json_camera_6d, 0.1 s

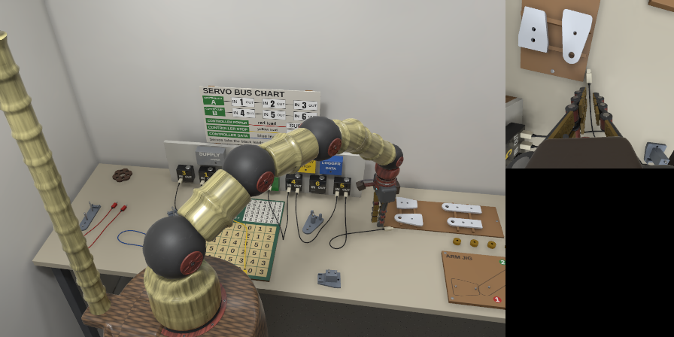R 438 177 1660, 5 77 63, 8 63 -78, 13. Base. Camera 1264, -5 -77 -63
{"arm": {"position": [0.438, 0.177, 1.660], "rotation": [0.995, -0.093, 0.028, 0.081, 0.626, -0.775], "gripper": 0.013}, "base": [0.000, 0.000, 0.000]}

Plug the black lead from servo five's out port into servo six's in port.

{"arm": {"position": [0.438, 0.178, 1.660], "rotation": [0.995, -0.090, 0.029, 0.080, 0.625, -0.777], "gripper": 0.013}, "base": [0.000, 0.000, 0.000]}
